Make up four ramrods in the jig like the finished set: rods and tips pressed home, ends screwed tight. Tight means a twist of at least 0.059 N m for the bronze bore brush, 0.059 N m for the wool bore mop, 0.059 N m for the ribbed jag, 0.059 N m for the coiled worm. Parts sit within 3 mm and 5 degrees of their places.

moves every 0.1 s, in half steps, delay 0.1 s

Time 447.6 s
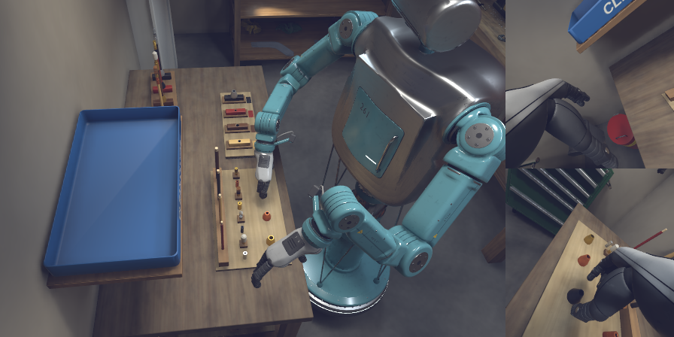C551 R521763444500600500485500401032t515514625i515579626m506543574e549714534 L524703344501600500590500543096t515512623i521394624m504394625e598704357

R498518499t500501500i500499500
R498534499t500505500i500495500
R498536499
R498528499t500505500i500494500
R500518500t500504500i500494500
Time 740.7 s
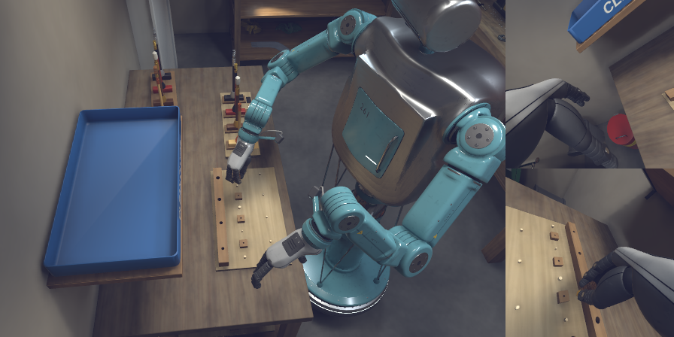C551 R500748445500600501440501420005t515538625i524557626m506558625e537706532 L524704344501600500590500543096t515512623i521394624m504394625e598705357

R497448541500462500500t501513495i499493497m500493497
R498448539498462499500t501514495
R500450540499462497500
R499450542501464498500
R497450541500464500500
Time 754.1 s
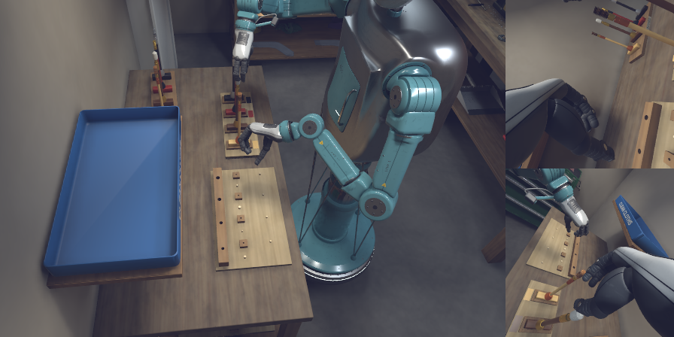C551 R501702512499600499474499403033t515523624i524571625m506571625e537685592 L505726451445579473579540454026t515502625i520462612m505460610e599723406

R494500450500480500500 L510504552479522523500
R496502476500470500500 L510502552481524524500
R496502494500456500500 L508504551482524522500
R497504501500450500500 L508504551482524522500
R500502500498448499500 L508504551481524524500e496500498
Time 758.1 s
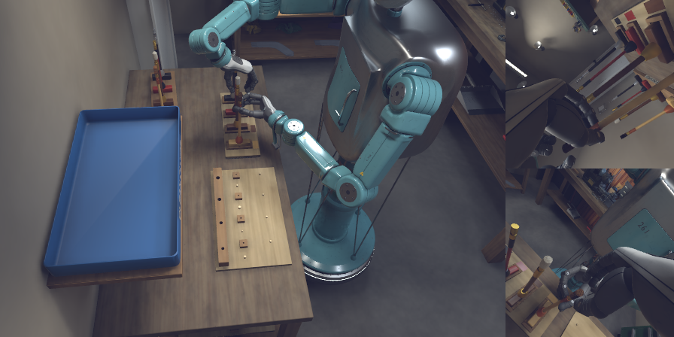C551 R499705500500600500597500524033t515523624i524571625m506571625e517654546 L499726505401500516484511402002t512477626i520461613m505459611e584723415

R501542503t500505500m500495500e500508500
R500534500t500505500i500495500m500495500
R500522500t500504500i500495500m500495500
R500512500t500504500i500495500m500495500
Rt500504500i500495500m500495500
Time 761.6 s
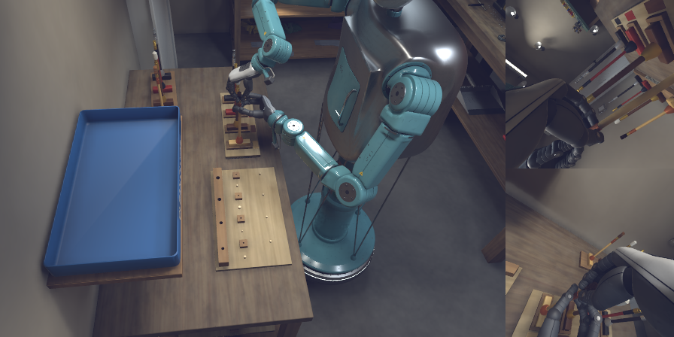C551 R499715500500600499406500535003t515538624i524553625m507560625e517654564 L498726505401500516484511402002t511477626i520461613m505458612e584723415

R499502502502614501500t503511496e503454410
R499500502502592501500e505472436
R499500502500548500500
R501500503500514500500
R501500503
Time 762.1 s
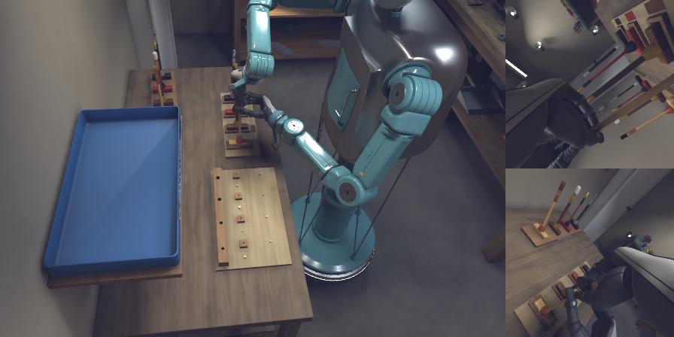C551 R499715500500600500463500593003t515538624i523553625m507560625e517646544 L499726505401500516484511402002t511477625i520461613m505458611e584723415

hold
Rt501506498i499498499m500496499
Rt500501500i500499500m500499500
Rt500499500i500501500m500501500
Rt500499500i500502500m500502500
Rt500498500i500503500m500503500
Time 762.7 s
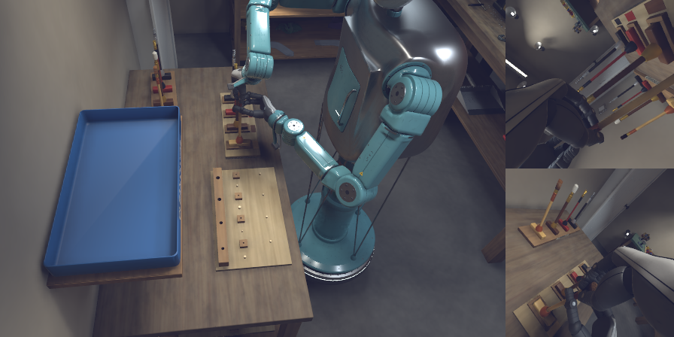C551 R499715500499600500464500593005t515536624i524553625m507560625e517646544 L499726505401500516484511402002t511477625i520461612m505458611e584723415

Rt500498500i500503500m500503500
Rt500496500i500509500m500504500
R500500500t500495500i500510500m500502500
Ri500507500m499500500
Rt500498500i500502500m500499500
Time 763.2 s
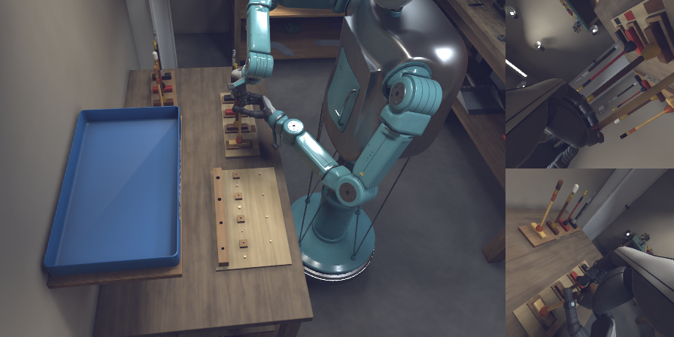C551 R499715501500600500463500593017t515531624i524562625m507565625e517646544 L498726505401500516484511402002t511477625i520461612m505459611e584723415

R500500500500480500500
R500500500500436500500e500476531
R502500501500402500500
R502498501500390500500
R502500501498388499500e508468582
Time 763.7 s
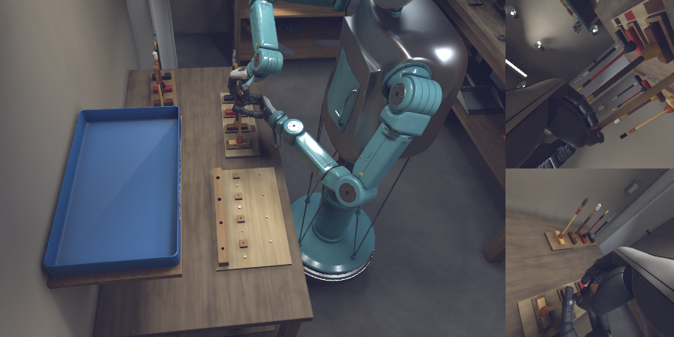C551 R499715501500600500429499571019t515529624i524564625m507564625e517642550 L498726505401500516484511402002t511477625i520461612m505459611e584723415

R502500501499388497500
R502498501500388500500e520482598
R499500502500388500500
R499500502500390500500e530488587
R499500502499394497500
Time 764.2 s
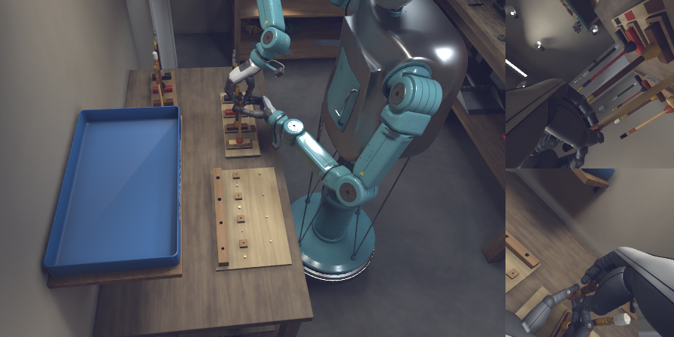C551 R499715501500600501403500474019t515529624i524564625m507564625e522636574 L498726505401500516484511402002t511477625i520461612m505459611e584723415

R499500502498404499500e524470537
R497498501498430499500
R496498498498454499500
R498500499498462499500e504462475
R497500501500464500500e503468477
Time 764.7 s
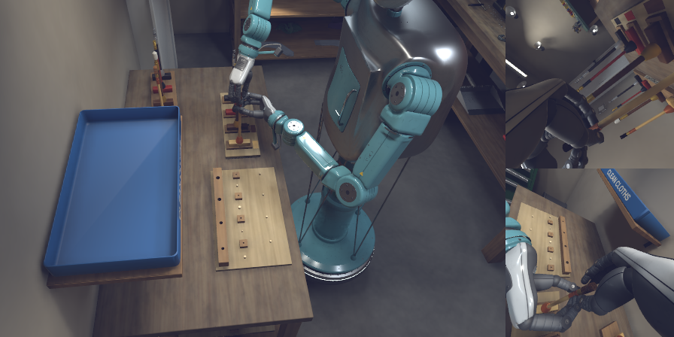C551 R500715501500600500447500415019t515529624i524564625m507564625e527629582 L498726505401500516484511402002t511477625i520461612m505459611e584723415

R496498500499464502500
R498500499500460500500e493558532
R500500500500448500500e489604548
R501500503500438500500e491612536
R499500502500432500500e489598508
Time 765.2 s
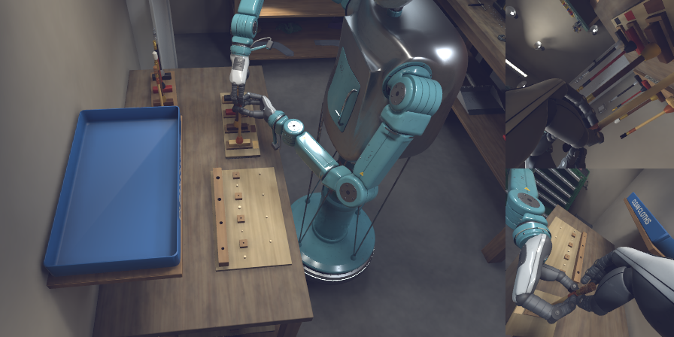C551 R499715501500600500482500402019t515529624i524564625m507564625e526636585 L498726505401500516484511402002t511477625i520461612m505459611e584723415

R497500501500416500500
R498500499500398500500
R500500500499390502500
R500500500499388502500e468518399
R498500499500386500500
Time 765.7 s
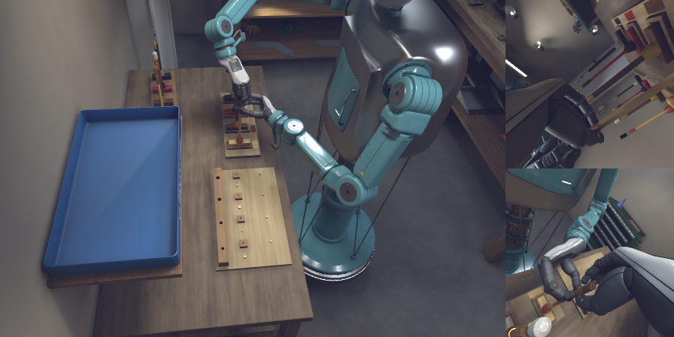C551 R499714501500600500560500420019t515529624i524564625m507564625e521655576 L498726505401500516484511402002t511477625i520461612m505459611e584723415

R499500497502386501500e482494384
R501500498503386504500
R498498499503390504500e500486402
R497500501504424502500
R497500501504468502500
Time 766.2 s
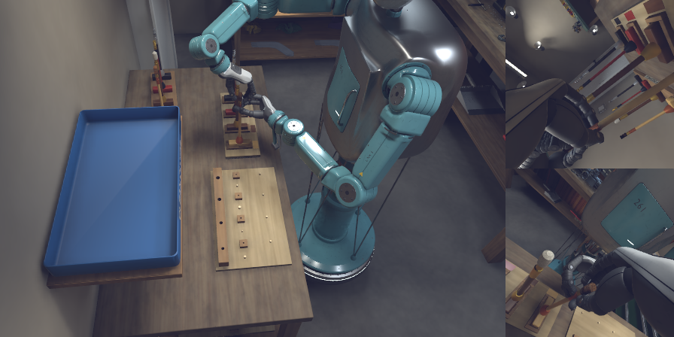C551 R499714501501600499599499510019t515529624i524564625m507564625e517655548 L498726505401500516484511402002t511477625i520461612m505459611e584723415

hold
hold
hold
hold
Rt500504500i500497500m500496500
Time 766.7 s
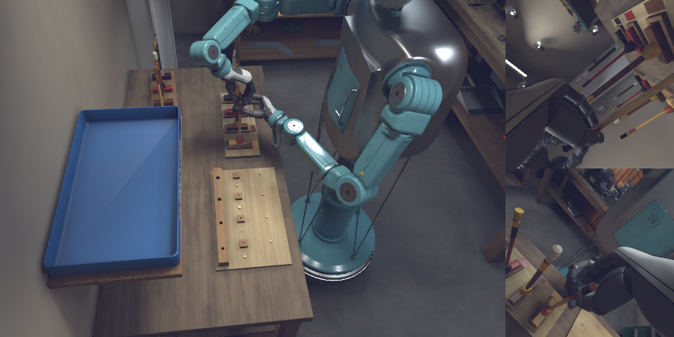C551 R499714501501600500597499524019t515529624i524564625m507564625e517655545 L498726505401500516484511402002t511477625i520461612m505459611e584723415

Rt500505500m500495500
Ri500497500m500495500
Rt500504500i500497500m500495500
Rt500504500i500497500m500500499
Rt500504500i500496500m500501499
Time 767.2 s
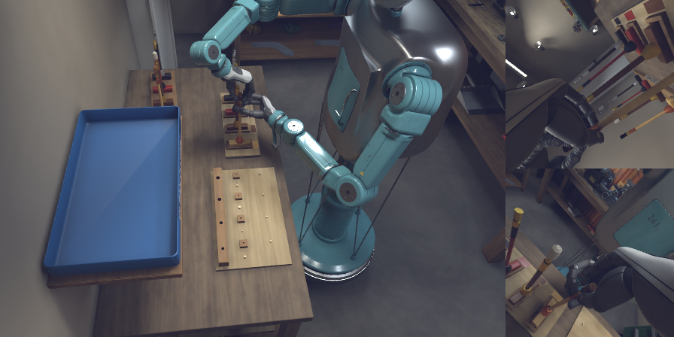C551 R499714501500600500597499524011t515534624i524560625m507559626e517655545 L498726505401500516484511402002t511477625i520461612m505459611e584723415

Rt500499500i500496500
Ri500496500
Rt500502499i500501500
Rt501507498i499499499m499497499
Rt501508498
Rt501507498i499497499m500497499
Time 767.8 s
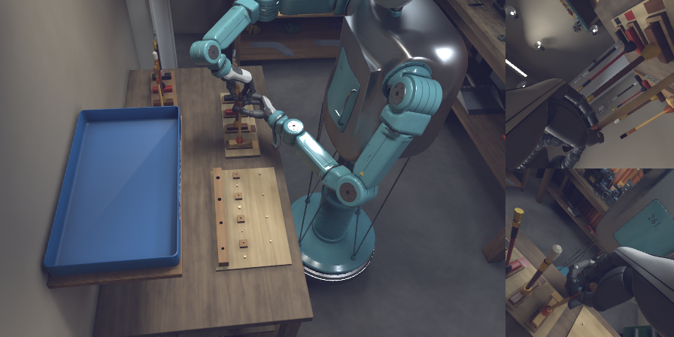C551 R499714501500600500597500524007t515537624i523557625m506560625e517655545 L498726505401500516484511402002t511477625i520461612m505459611e584723415

R500500500500516500500t500507498m500496499
R502500501499558502500t500508498i500496499m500496498
R501500503499596502500e499500587
R500500504498612499500t501509497m500495498
R499500502498614499500t502510497i499496499m500494498e513494612
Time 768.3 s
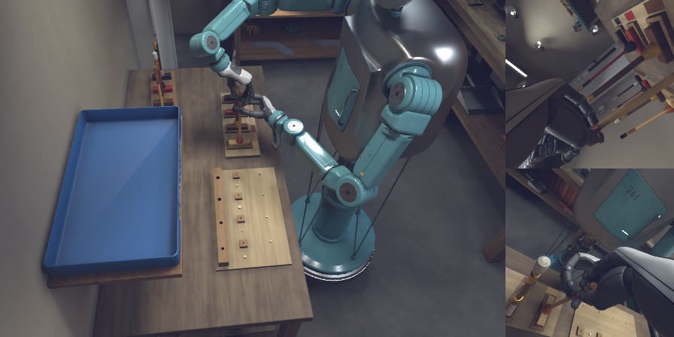C551 R499715501499600500597501476005t514538624i524556625m506560625e517655554 L498726505401500516484511402002t511477626i520461612m505459611e584723415

R500500500500614500500t502511496i499496498
R500500500500612500500i499495498m499493497e528480604
R500500500498612499500
R500500500497606501500e531452572
R500500500497588501500
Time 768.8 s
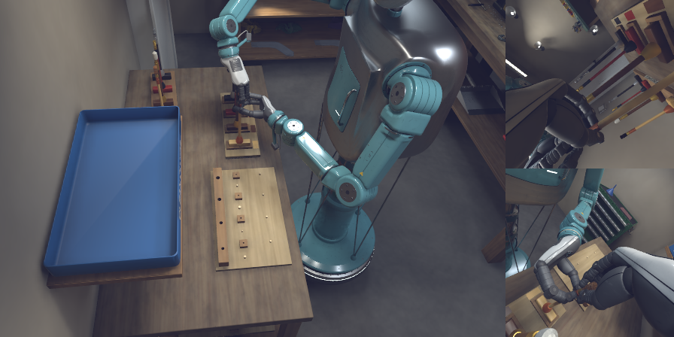C551 R499715501500600501528501404004t515539623i524556625m506560625e522651581 L498726505401500516484511402002t511477626i520461612m505459611e584723415

R501500498498570499500e514438516
R498500499500564500500
R500500500500560500500e508430484
R502500501498554499500e505468494
R500500500500552500500e501510507
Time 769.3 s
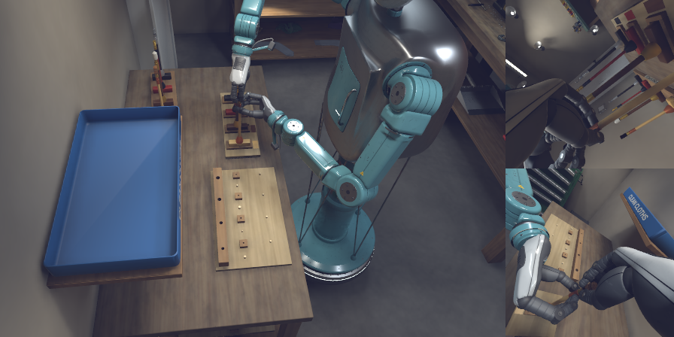C551 R499715501500600500467500406003t515539623i524556625m506559625e527634585 L498726505401500516484511402002t511477626i520461612m505459611e584723415

R498500499500552500500e497538514
R498500499500560500500e493546510
R498500499500576500500
R496500498499592502500
R496500498499604502500
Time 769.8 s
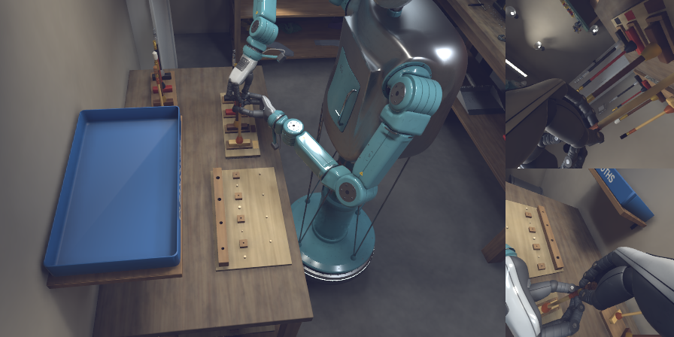C551 R500715501501600500420501440003t515539623i524556625m506559625e525641586 L498726505401500516484511402002t511477626i520461612m505459611e584723415

R496500500502612501500e466512411
R496500500502614501500
R497500501502614501500e476516401
R499500502502614501500e484516402 Lt504479496i500502499
R498500504502614501500e493500402 Lt505479496i500502498
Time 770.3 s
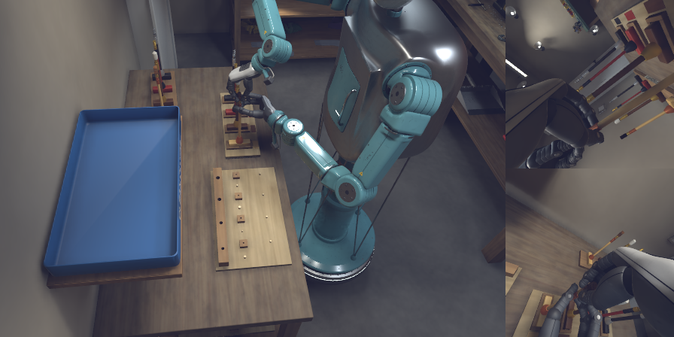C551 R499715500500600499407501537004t515538624i524555624m506559624e518647564 L498726505401500516484511402002t511477625i520461612m505459611e584723415

R496500503503614499500e499492412 Li500504497
R499500502503606499500e505482424 Lt505480496i500506495
R499500502502566501500e505480454 Li499508494m502508493
R499500502500524500500 Li498510493
hold
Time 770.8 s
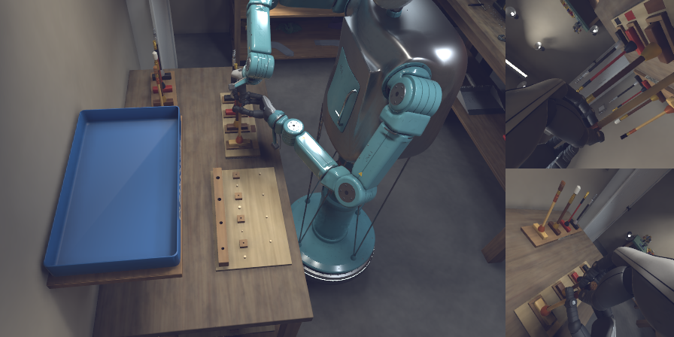C551 R499715500499600500463500593004t515538624i524555624m506559624e517645544 L498726505401500516484511402002t512476626i520460613m505458611e583723415

hold
Rt501509498i499497499m500496499 Li500502499
R499498502t500503499i500499499m500499499 Li500503498
Rt500499500i500501500m500501500 Li500505496
Rm500501500 Lt503480496i500507494
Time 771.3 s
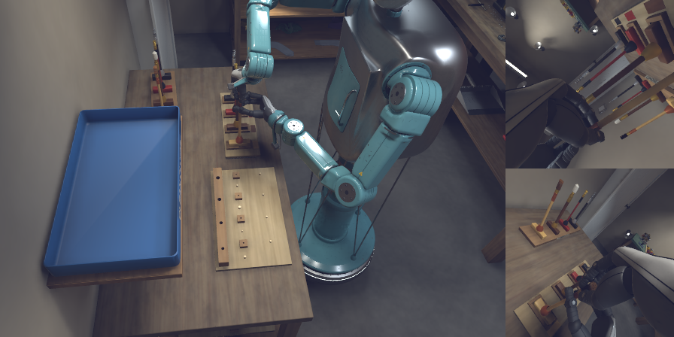C551 R499714500500600500463500593005t514537624i524555624m506559625e518644544 L498726505401500516484511402002t513476626i520460614m505458611e583723415

Rt500499499i500502500m500502500 Li500509493
R499500502t500499499i500503500m500503500 Li499510492
Rt500498499i500504500m500504500
Rt500498500m500501500
hold
hold
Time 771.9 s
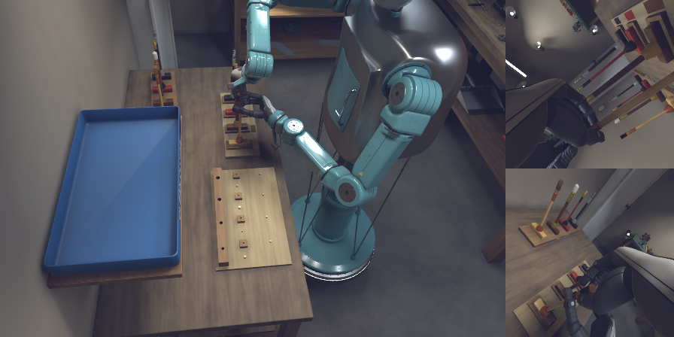C551 R499714501500600500463500593014t514532624i524560624m506563625e518644544 L498725505401500516484511402002t512476626i520461612m505459610e583723415

R500500500500494500500
R500500500500454500500t500501499
R500500500500412500500e502468541
R502500501500392500500t500502500
R502500501500388500500t500502500
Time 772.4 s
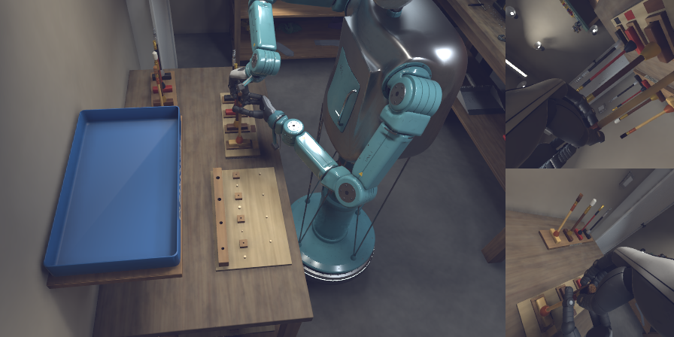C551 R499714500500600500435500576015t515531624i524560624m506562624e518641548 L498725505401500516484511402002t512477626i520461612m505459610e583723415

R501500503500388500500e511478590
R501500503500388500500e518478594
R502500501498388499500t500502500
R502500501498388499500t500501500e529488593
R499500502498390499500t500498500i500502500m500501500
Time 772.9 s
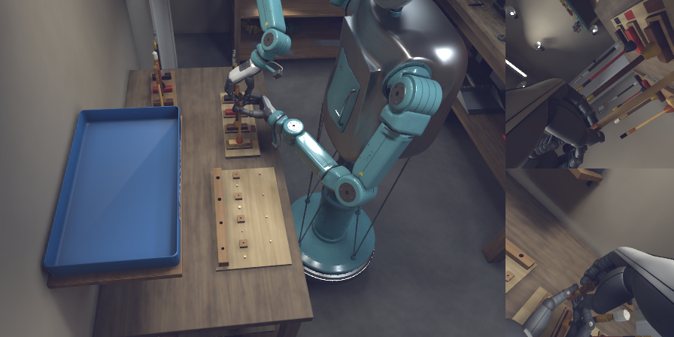C551 R499714501500600500402500483013t515533624i524560624m506562624e521635572 L498725505401500516484511402002t512477626i520461612m505459610e583723415

R499502502499396497500
R497500501498422499500e518468518
R496496500497450501500i500501501
R498498499500464500500t500499501m500500501
R500500500501468498500i500501501m500501501e504456466
